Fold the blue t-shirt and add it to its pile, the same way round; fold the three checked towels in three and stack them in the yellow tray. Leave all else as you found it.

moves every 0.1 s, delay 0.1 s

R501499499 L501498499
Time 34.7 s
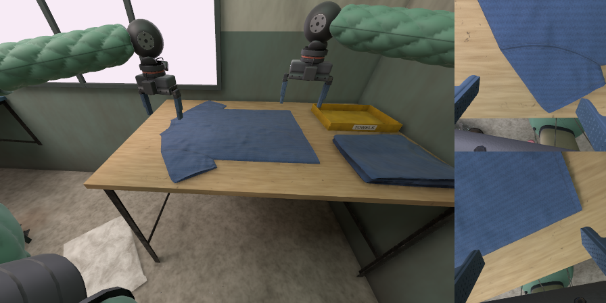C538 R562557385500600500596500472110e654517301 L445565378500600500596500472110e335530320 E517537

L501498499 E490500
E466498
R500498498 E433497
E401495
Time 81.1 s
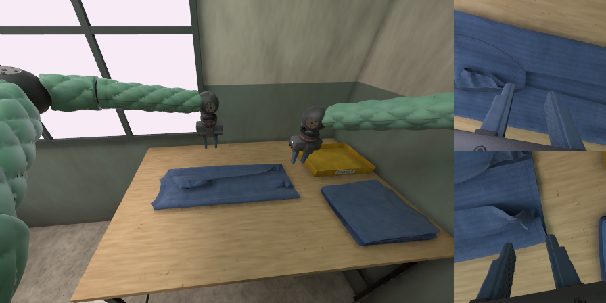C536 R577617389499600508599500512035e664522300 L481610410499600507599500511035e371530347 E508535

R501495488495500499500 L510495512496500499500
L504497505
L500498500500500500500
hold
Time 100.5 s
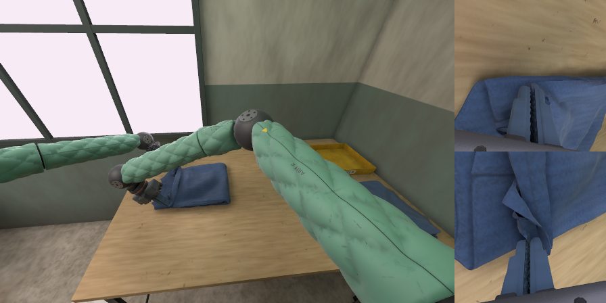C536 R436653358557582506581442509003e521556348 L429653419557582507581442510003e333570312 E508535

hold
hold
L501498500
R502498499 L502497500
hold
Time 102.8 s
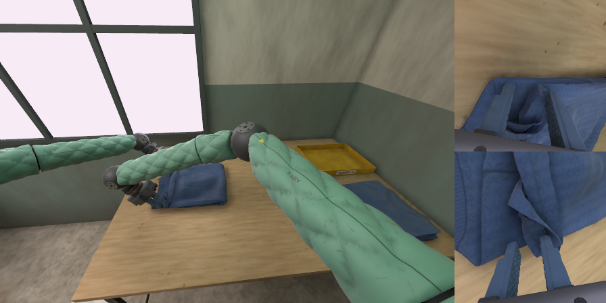C536 R431654358557582507581442510034e519565348 L424654419558582506581442509036e332570310 E508535

R498497498e496513497
L500496499
hold
hold
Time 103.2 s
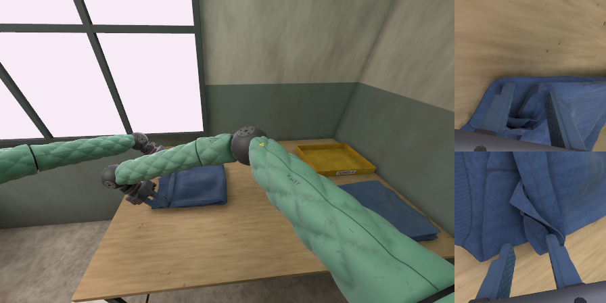C536 R430653358557582506581443510036e519569348 L423653419558582506581442509036e331570310 E508535

R498496498500500501500e493508497 L498495499500500501500
R494492498500500502500e494512497 L495492498500500502500
R489486497500500502500e493518496 L490486498500500503500
R485482497500500503500e493522495 L487482497500499503500
R487477497500500505500e494506497 L485475497500499505500
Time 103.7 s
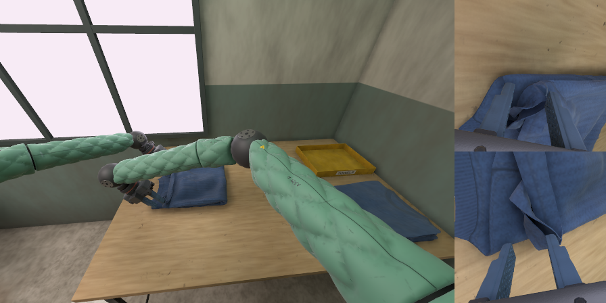C536 R427650358555583506582444510036e519572347 L420651418556583506582444509036e330569308 E508535

R491474497499498507504e498484501 L487473497499498507504
R495472497498496510500e505481504 L491472495497496510500
R498473496496494512507e516491506 L493473492496494512507
R500472495495493513500e519494506 L494470490496493513500e502487505
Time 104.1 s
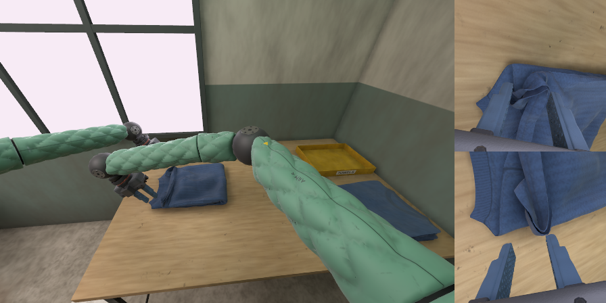C536 R422641357547588506587453513036e522568349 L415641417547588506587453514040e329564306 E508535

R500473493495492513510 L494473487495492514503
R499471493496492514500 L494471489496492514500
R501474492496492514504 L492474488496492514504
R502474493497491513500 L491474490496491514500
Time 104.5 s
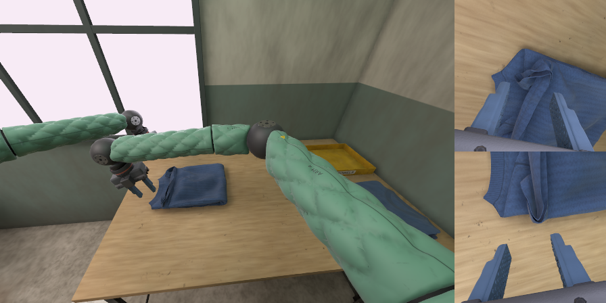C536 R421630355528596504592472526046e532566352 L411630413528596504592472526046e328558305 E508535

R503475493497491513503 L489474491497491514500
R503478493497492512500 L489477491497492512500
R504481493498493511500 L489480491497493511504
R503486494498495508500 L492486494498495508500e505492507
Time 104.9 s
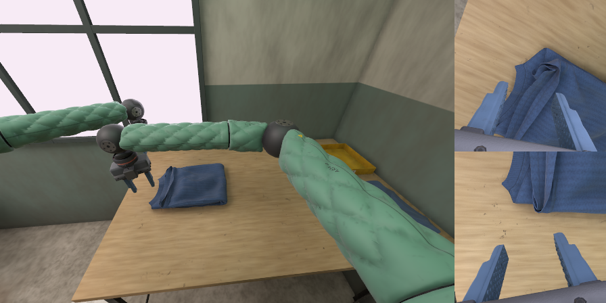C536 R422619352508600502592492539053e544566354 L406620409508600502592491539050e328553306 E508535

R502491496499497506500 L495490496499497506500
R501495498500498503500 L498494498500498503500
hold
R501498498
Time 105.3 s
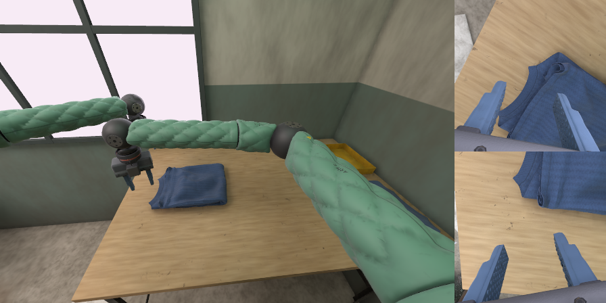C536 R423616351499600500590501544053e549568355 L404616408499600500589500545054e328551306 E508535

R501498498
hold
hold
hold
L502498498
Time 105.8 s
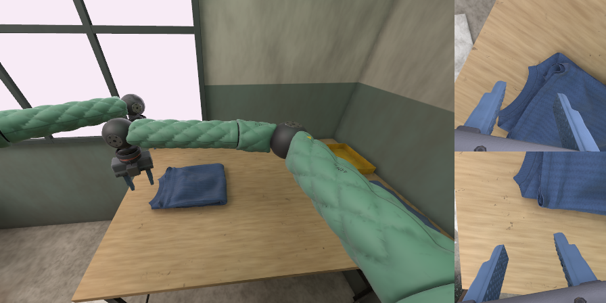C536 R423616351499600500590500544053e549568355 L404616408500600500589500545054e329551306 E508535

hold
L501498498
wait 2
B500500497
B500500487
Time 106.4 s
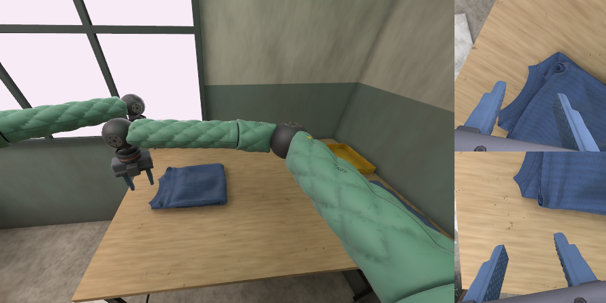C536 R423616351499600500590500544053e549568355 L404616407500600500589500545054e328551306 E508535

B500500473
B500500460
B500500449
B500500438
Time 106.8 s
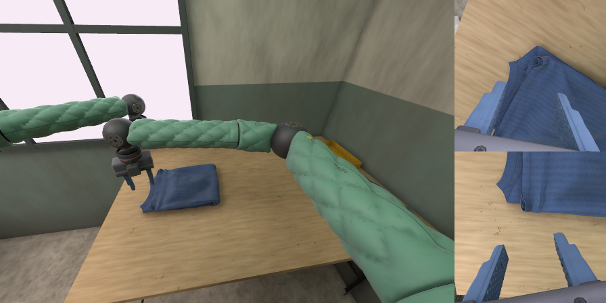C536 R423616351500600500590500544053e550568355 L404616408500600500589500545054e329551307 E508535

B500500432
B500500427
B500500425
B500500426
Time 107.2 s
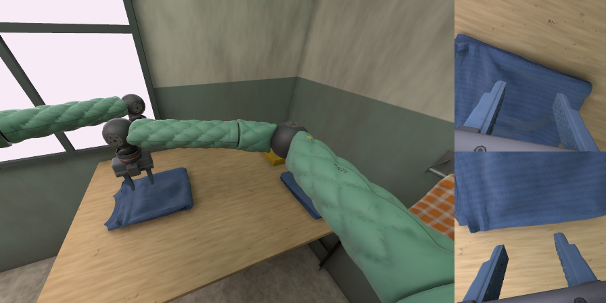C536 R423616351499600500590500544053e549568354 L404616407500600500589500545054e329551306 E508535

B500500428
B500500437
B500500448
B500500458
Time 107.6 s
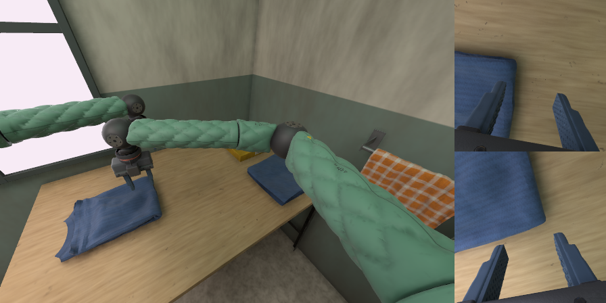C536 R423616350499600500590501544053e549568354 L404616407499600500589501545054e328550306 E508535

B500500473
B500500487
hold
hold
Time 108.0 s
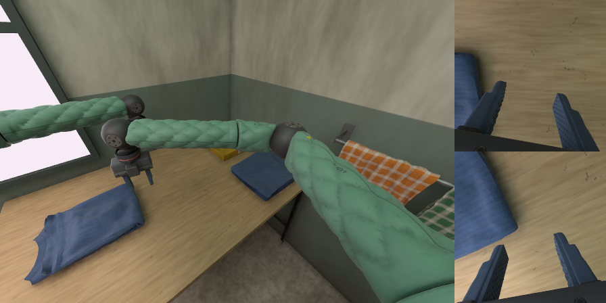C536 R422616350499600500590501545053e548568354 L403616407499600500589500545054e328551306 E508535

hold
hold
R500501497500499500500 L496500495500499501500
R497504495500498501500 L488503489500498501497
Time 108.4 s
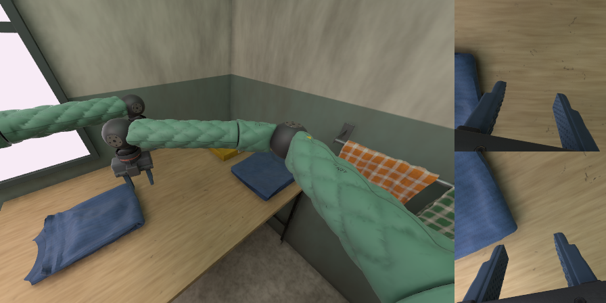C536 R423616351499600500590500544053e549568355 L404616408500600500589500545054e329551306 E508535

R493509492499496501500 L478509482499496501500
R490513490499494501497 L471514477499494501500
R489519489499493502500 L468519475499493502500
R490522489499492502500 L468522475499492502500
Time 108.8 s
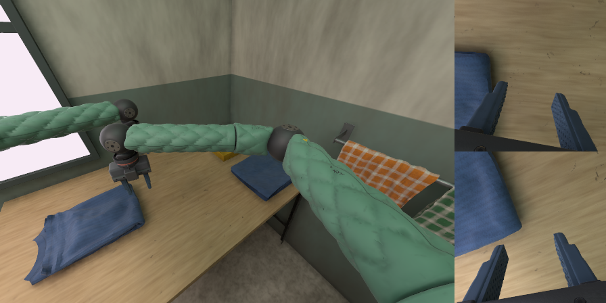C536 R420620348498600499587502549053e547571354 L395620401498600499587502550051e324553298 E508535

R492525490498492503500 L472525478498492502500
R492527491498492503500 L476526480498492502496
R493529493499493502500 L482528484498493503500
R494529494499495502496e493518496 L486528488498495503500e498504498
